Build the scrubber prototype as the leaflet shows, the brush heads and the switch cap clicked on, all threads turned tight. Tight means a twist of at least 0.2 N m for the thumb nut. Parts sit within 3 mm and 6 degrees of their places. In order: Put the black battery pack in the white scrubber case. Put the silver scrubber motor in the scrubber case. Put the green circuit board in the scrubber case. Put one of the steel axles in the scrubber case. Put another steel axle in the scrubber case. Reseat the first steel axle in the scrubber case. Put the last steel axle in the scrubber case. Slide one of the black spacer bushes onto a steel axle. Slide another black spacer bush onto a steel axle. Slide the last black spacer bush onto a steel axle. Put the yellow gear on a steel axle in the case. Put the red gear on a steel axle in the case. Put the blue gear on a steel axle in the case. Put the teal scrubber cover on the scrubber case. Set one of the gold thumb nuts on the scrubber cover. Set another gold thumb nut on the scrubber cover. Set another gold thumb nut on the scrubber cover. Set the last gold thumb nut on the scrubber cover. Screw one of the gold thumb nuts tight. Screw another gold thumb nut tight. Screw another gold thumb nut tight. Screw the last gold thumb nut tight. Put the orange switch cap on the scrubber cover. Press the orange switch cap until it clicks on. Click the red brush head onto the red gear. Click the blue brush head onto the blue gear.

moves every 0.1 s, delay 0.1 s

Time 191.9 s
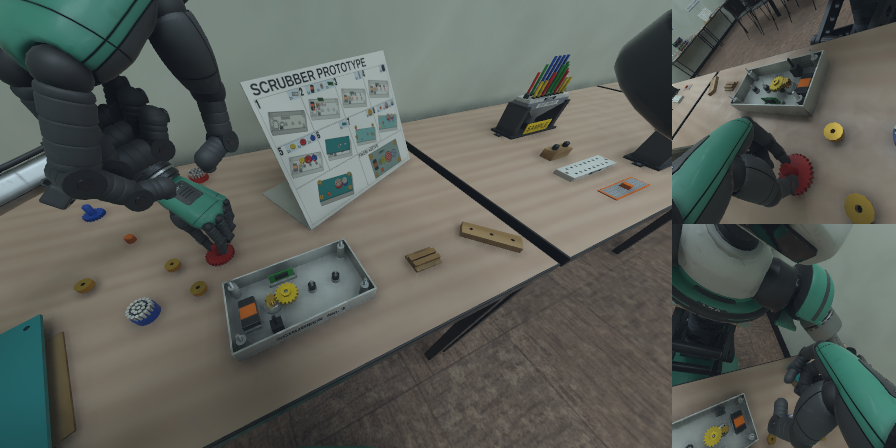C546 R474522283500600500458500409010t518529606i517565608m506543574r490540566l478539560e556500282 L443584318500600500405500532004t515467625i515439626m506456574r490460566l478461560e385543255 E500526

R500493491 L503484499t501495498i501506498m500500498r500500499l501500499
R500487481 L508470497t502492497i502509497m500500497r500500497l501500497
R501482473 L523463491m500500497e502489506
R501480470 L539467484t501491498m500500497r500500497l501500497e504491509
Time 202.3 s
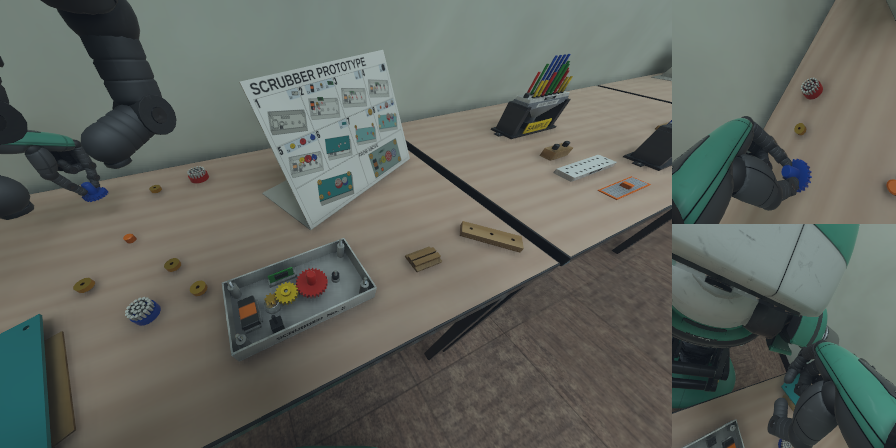C546 R474512268500600500458500409010t518529606i517565608m506543574r490540566l478539560e558494280 L375567346500600500479500402005t515470624i516444626m507456568r490460560l479460555e377534242 E500526

Re501497498 L562499500500499499500
L562499499m500500497r500499498l500499498
L562500499
L562500499499499500500m500499498r500499498
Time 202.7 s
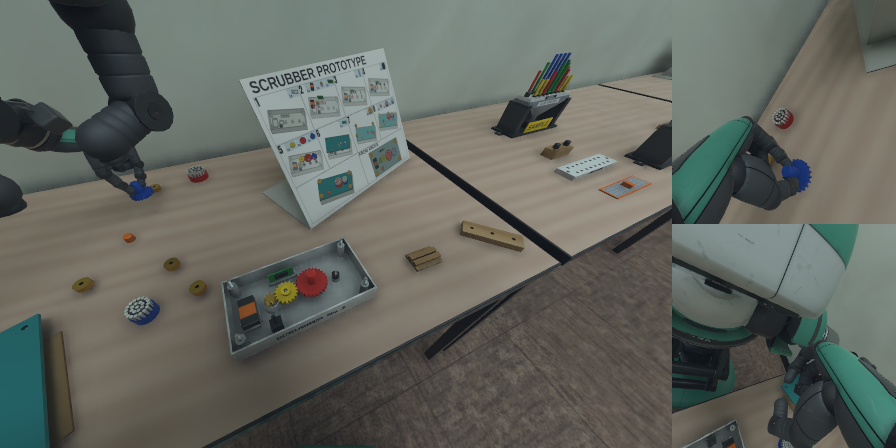C546 R474512268500600500458500409010t518529606i517565608m506543574r490540566l478539560e558493279 L401567346500600500480500402005t515470624i516444626m507456565r490459558l478460552e377532241 E500526

L561500500m500499498l500499499
L555499500500499500500
L546499499r499498499
L533499499
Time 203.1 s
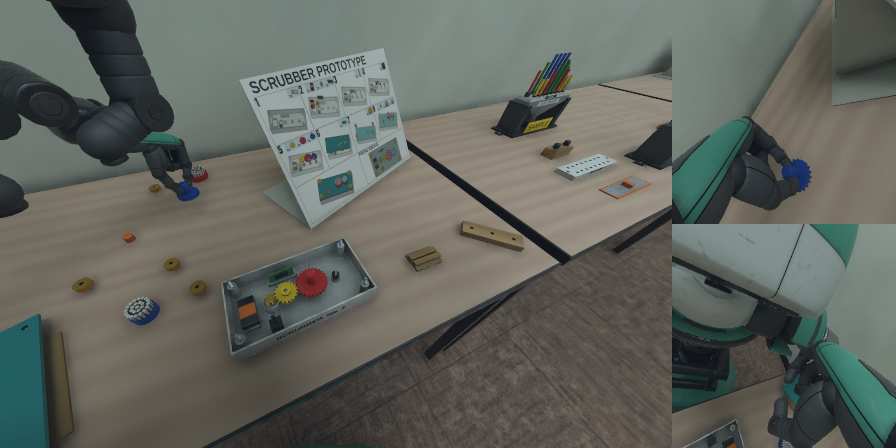C546 R474512268500600500458500409010t518529606i517565608m506543574r490540566l478539560e558493279 L425567346500600500482500402005t515470624i516444626m507455563r490458556l478458551e380534247 E500526

L521500499
L512500500
L507500500
L503500500
